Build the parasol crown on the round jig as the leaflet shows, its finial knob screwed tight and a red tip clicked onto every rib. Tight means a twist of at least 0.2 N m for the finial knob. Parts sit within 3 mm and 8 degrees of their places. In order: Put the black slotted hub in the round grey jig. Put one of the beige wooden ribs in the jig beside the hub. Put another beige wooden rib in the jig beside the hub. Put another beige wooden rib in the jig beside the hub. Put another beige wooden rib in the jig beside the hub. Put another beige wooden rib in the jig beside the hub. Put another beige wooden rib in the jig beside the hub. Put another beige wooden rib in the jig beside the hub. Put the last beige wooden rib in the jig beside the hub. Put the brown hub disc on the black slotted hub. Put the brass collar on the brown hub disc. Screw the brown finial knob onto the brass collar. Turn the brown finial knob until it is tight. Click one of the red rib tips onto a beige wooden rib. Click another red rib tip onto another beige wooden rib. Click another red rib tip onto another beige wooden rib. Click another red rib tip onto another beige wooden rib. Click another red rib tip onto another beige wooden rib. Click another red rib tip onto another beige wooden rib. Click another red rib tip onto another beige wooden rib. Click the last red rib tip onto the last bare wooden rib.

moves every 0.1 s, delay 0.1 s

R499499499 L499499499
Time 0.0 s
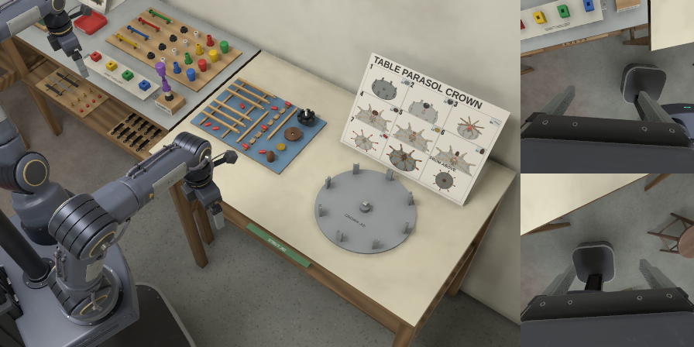C553 R443782441500600500556500417110e405696378 L339768567500600500556500417110e303695499

R499497499 L499496499
R500490499e500491500 L500490499e500491500
R500481499e500482500 L500481499e500482500
R500474499e500476500 L500474499e500476500
R499474499e499478499 L499474499e500478500
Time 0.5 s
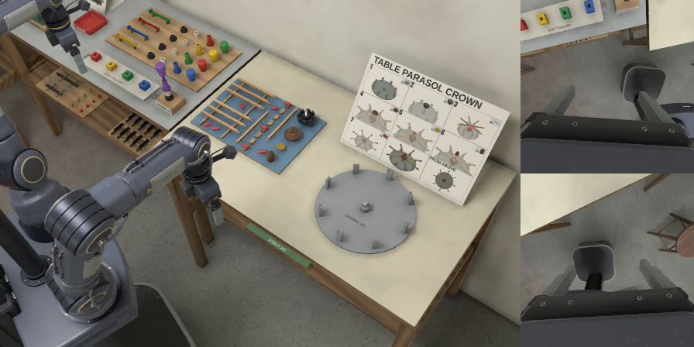C553 R443775441500600500556500417110e405690378 L339761567500600500556500417110e303689499

R499475499e499478500 L499475499e500478500
R499481499e501479501 L499481499e500479500
R500488499e502482502 L499487499e500482501
Re502491501 L500495499
hold
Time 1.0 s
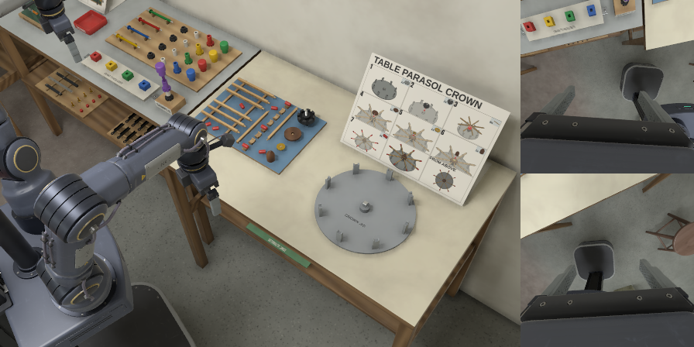C553 R443767441500600500556500417110e406681379 L339753567500600500556500417110e303680499

hold
hold
hold
R503486496500502500500
R509475490500505500500
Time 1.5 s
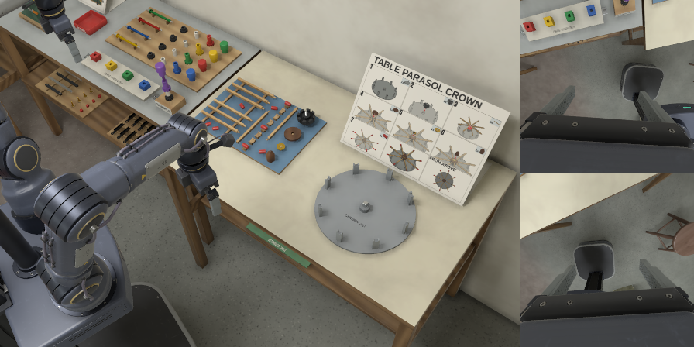C553 R444766441500600500555500417110e405681378 L339753567500600500556500417110e303680499

R518476478501508500500
R525486467500510500500 L499499498
R523494465500508500500
R516498471500506500500
R506500483
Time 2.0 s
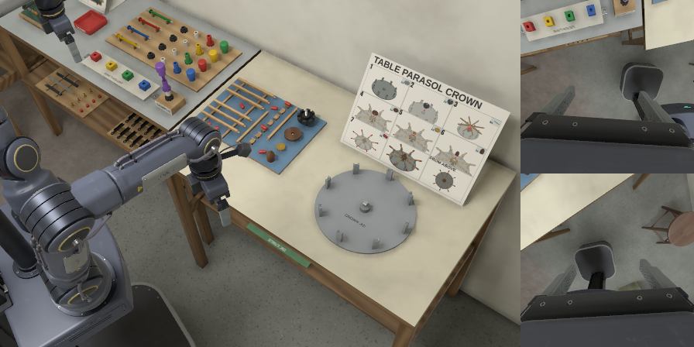C553 R453759427500600500543501410110e401680372 L339753567500600500556500417110e303680499

hold
hold
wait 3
R499499498
hold
R499499498
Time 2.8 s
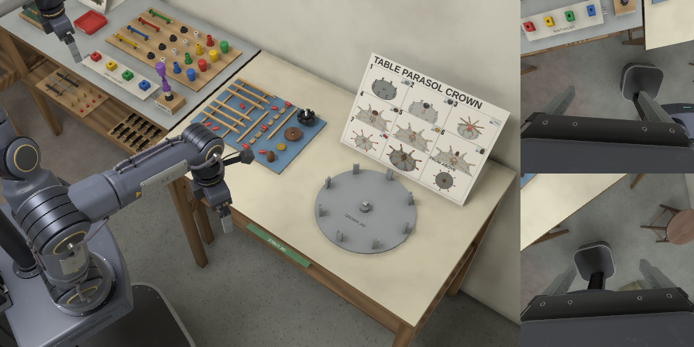C553 R454759425500600500543500410110e400680372 L339753567500600500556500417110e303680499

hold
hold
B502499499
B507495497
B514489495
B522483492
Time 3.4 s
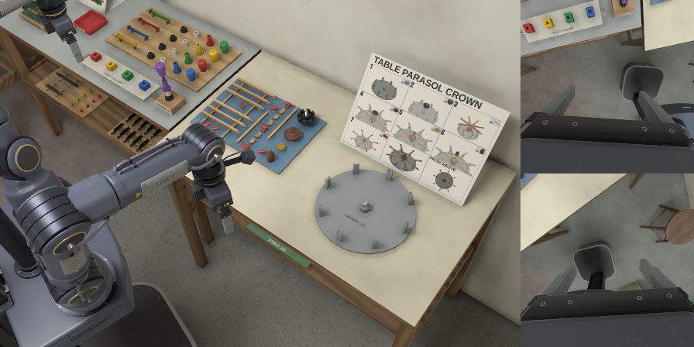C553 R456758424500600500542500409110e403680371 L343753567500600500555500417110e307680499

B529478489
B535474486
B542468483
B547464481
B551461480
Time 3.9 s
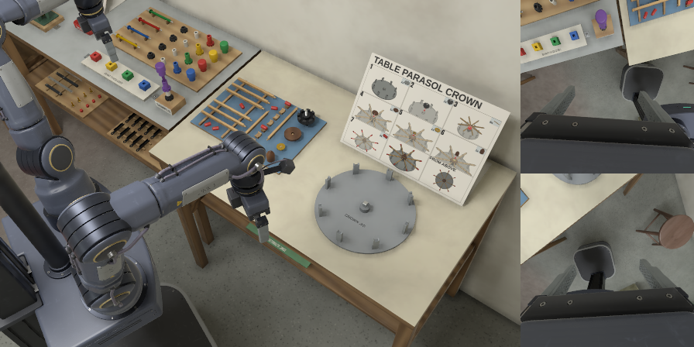C553 R481758416500600500537500407110e424680366 L375753564500600500551500414110e334680499

B555458478
B557457478
B559455477
B557456477
B555457478
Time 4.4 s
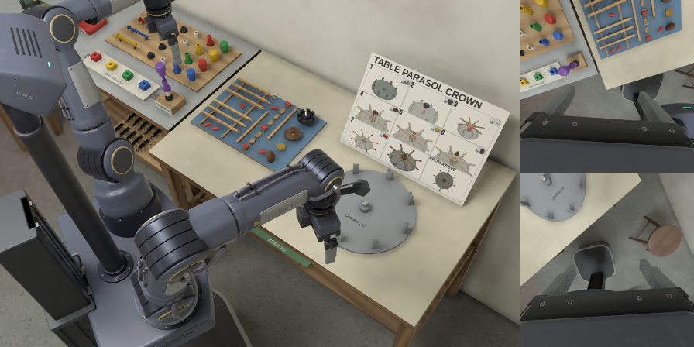C553 R517759401500600500530500405110e456680356 L424753558500600500544500410110e377680496

B555458478
B551462480
B547464481
B543467483
B537472485
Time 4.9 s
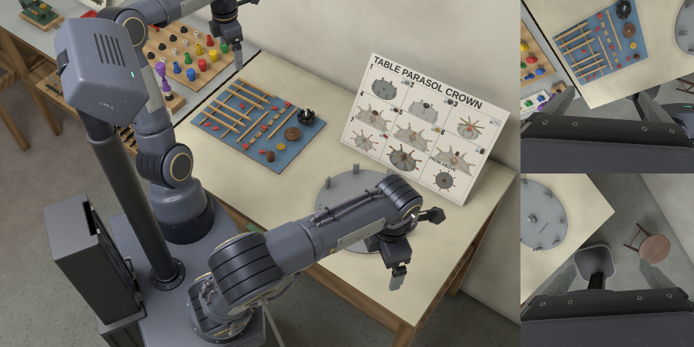C553 R547759386500600500523500403110e483680345 L465753548500600500537500407110e415680490

B530478488
B524482491
B516488494
B508494497
hold
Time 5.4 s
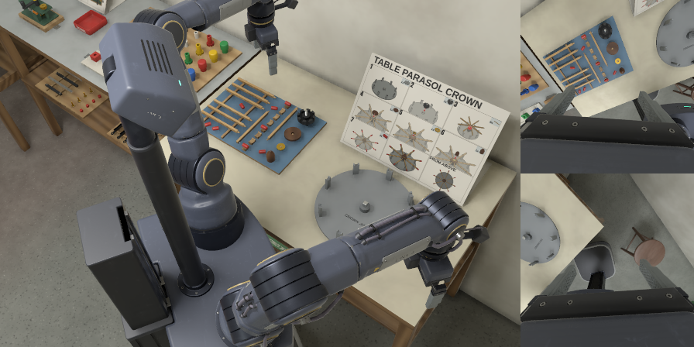C553 R560759378500600500520500402110e494680340 L483753543500600500535500406110e430680486

hold
hold
hold
hold
hold
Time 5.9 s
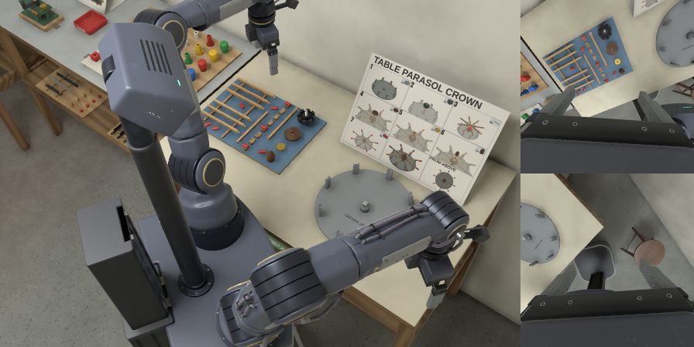C553 R560759379500600500520500402110e494680340 L482753544500600500535500406110e431680487

hold
L507494504
L517489511500501500463
L534491521500505500500
L545501528500509500500
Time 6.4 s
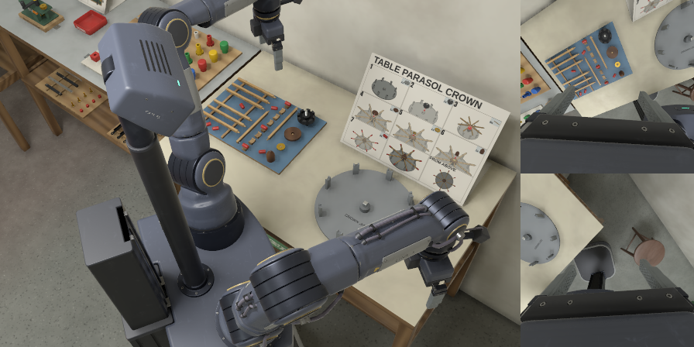C553 R559759379500600500520500402110e494680340 L489750548500600500532500405105e436682492

L545523528500513500500
L534544522500515500500
L523559515501516499500
L514564509501517499500
L508567505501518499500
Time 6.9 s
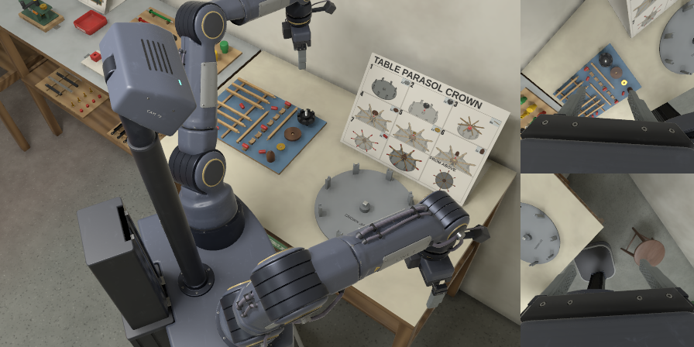C553 R559759379500600500520500402110e494680340 L507772558500600500506500400073e451692508

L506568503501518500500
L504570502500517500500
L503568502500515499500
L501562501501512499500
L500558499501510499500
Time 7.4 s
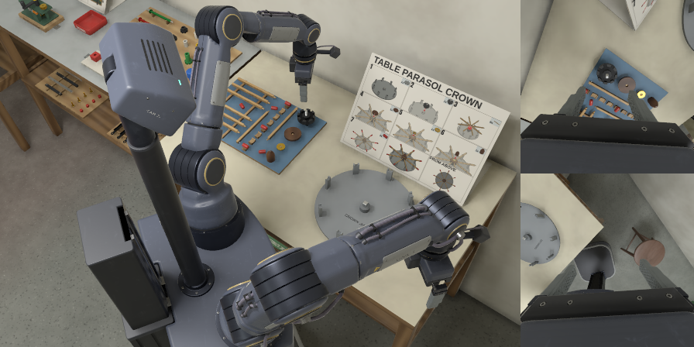C553 R559758379500600500520500402110e494680340 L510807560500600500478500402073e459704519

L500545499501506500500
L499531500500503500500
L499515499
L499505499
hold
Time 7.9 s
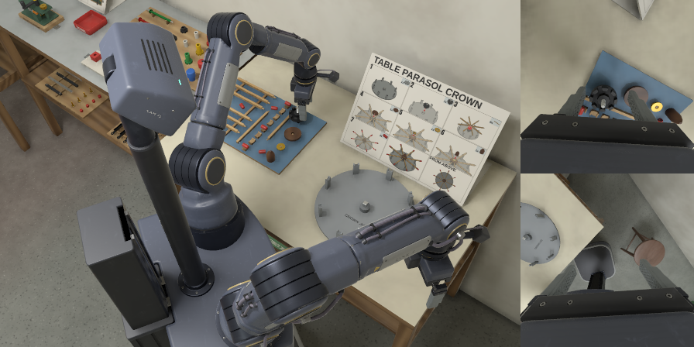C553 R559758379500600500520500402110e494680340 L510822560500600500472500404073e463712524

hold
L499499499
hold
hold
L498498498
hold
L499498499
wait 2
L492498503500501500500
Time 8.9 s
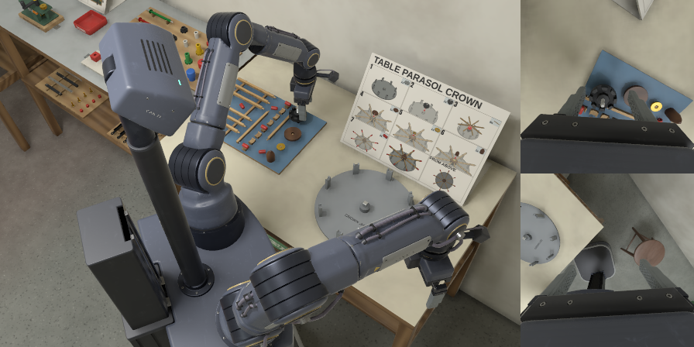C553 R559759379500600500520500402110e494680340 L509822559500600500472500404073e462711523

L485497507501502500500e488499503
L482499508501502499500
L486501506
L492501502500501500500
hold
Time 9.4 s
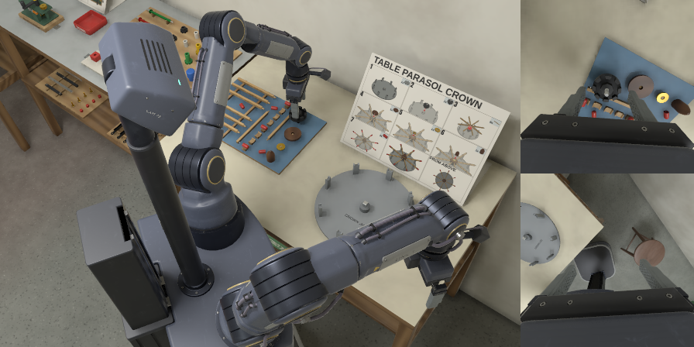C553 R559758379500600500520500402110e494680340 L503822563501600500470500405073e458711525

hold
hold
L499508499
L500517499
L500520500
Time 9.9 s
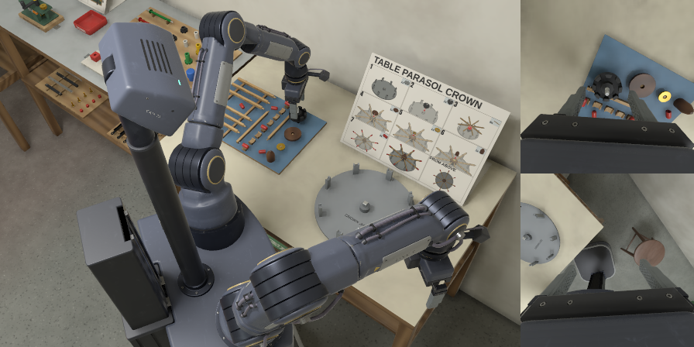C553 R559759379500600500520500402110e494680340 L503825563500600500470500405073e459713526

L499516500
L499513499500500500500
L499510499
L500505499
L499501499
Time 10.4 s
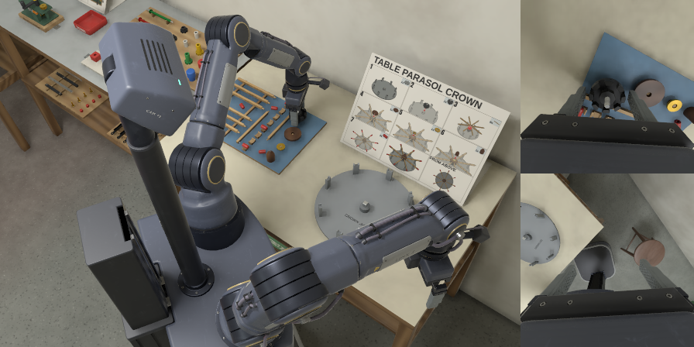C553 R559759379500600500520500402110e494680340 L503832563500600500470500405073e460717528

hold
L499499499500500500475
hold
hold
hold
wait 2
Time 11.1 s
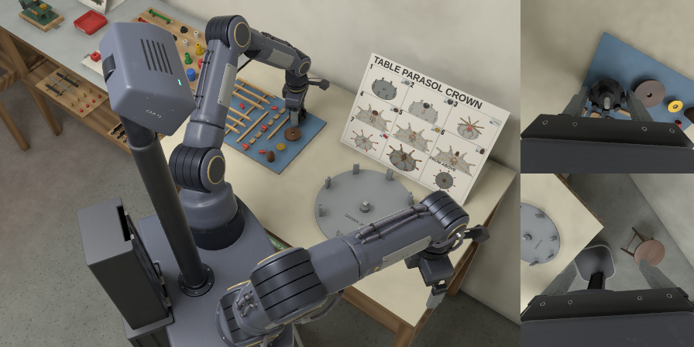C553 R559758379500600500520500402110e494680340 L503832563500600500470500405059e460717528

hold
hold
L500487498
L502474495
L509465482
L516466468
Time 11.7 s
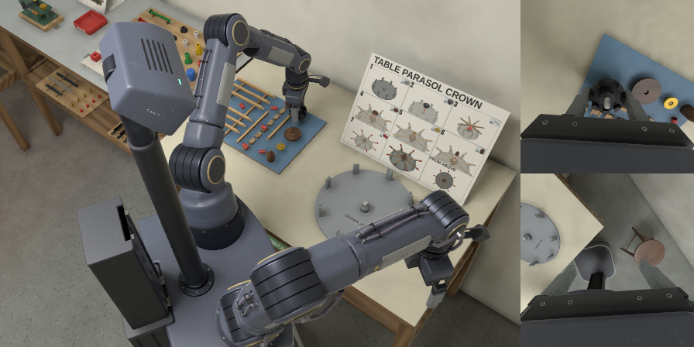C553 R559758379500600500520500402110e494680340 L504825561500600500470500405058e459711525

L523473455
L527483448
L530492443
L529497444500499500500
L529499444
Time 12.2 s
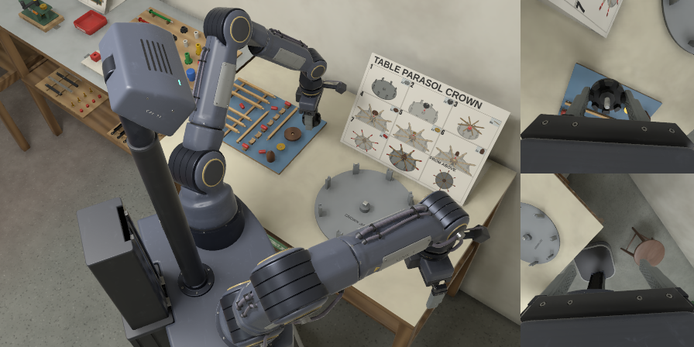C553 R559759379500600500520500402110e494680340 L516816536500600500470500405058e466701514

L529499443
L530499443
L530499443
L528499445499499500500
L528499445
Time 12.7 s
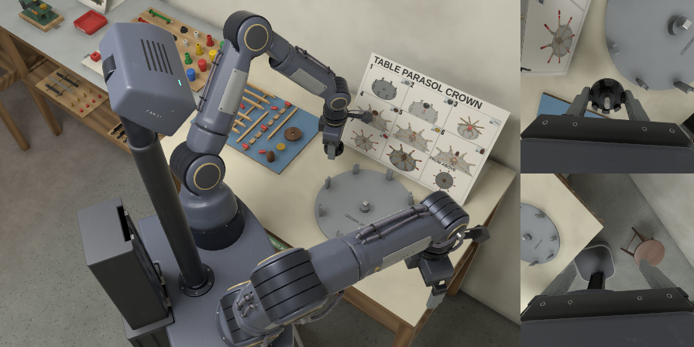C553 R560759379500600500520500402110e494680340 L531816507500600501471501404058e479700503

L529501445
L530503444
L526506451e528510479
L522510457500500499500e526512481
L515514470e522513486
